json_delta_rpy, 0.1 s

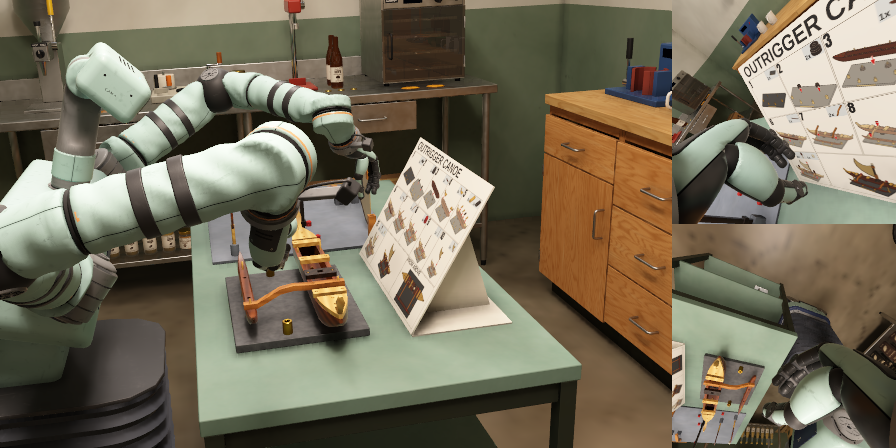R 404 -386 318, 31 93 -20, -42 -5 -90, 20, tips 13 23 105, 20 55 105, 5 56 105. L 645 189 191, 0 0 -100, -69 -73 0, 26, tips 13 -20 105, 20 -59 106, 5 -59 105. Base. Camera 306 -1255 626, 18 93 -32, 98 -20 -5

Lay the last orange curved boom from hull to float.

{"right": {"position": {"x": -0.4, "y": -0.1, "z": 0.1}}, "left": {"position": {"x": -0.3, "y": -0.1, "z": 0.2}}, "base": {"forward": 0.1, "left": 25.7, "turn_left": 0.0}}
